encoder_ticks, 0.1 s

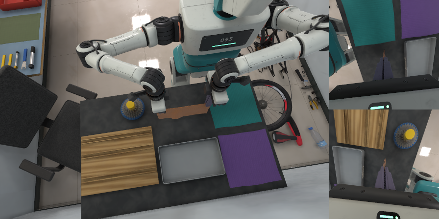R joints 113 75 -91 126 -74 100 -37, 347 -304 170, 6 4 -100, -100 0 -6, 2. L joints 126 -2 -104 94 -56 73 -4, 349 -88 169, 5 -3 -100, 100 -1 5, 2. Torso joints 370. Base. Camera 604 -306 939, -32 2 -95, 15 99 -3
3332,2898,1014,3480,1210,3181,1626,2,3487,2027,860,3121,1408,2876,2007,2,370,0,0,2048

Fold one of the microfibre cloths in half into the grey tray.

3334,2893,1019,3471,1210,3184,1623,1,3489,2026,861,3112,1407,2882,2001,1,370,0,0,2048
